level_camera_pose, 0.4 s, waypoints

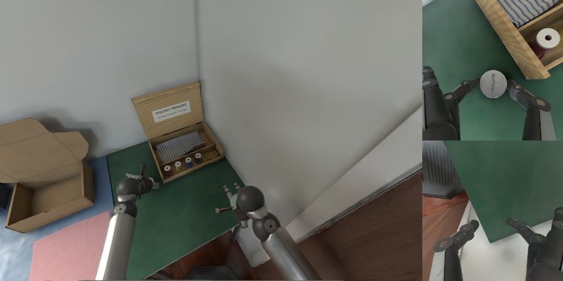R 106 722 251, -3 98 20, -25 -20 95, 50, tips 0 -35 145, 23 103 129, 0 33 146, -23 102 129. L -296 766 396, -7 84 53, 98 14 -10, 42, tips 0 32 145, 23 -101 131, 0 -28 146, -23 -99 132. Base. Head 0 49. Camera 791, 0 76 65, 100 0 0
R527681313497598520475480595050t500500500i500500500m500500500r500500500 L426691349493584553598514490042t500500500i500500500m500500500r500500500 B500500500 E500500

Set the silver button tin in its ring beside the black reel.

Ri500500501 L426691349493584553598514490026t500482496i500512509m500524492r500508506 E499500
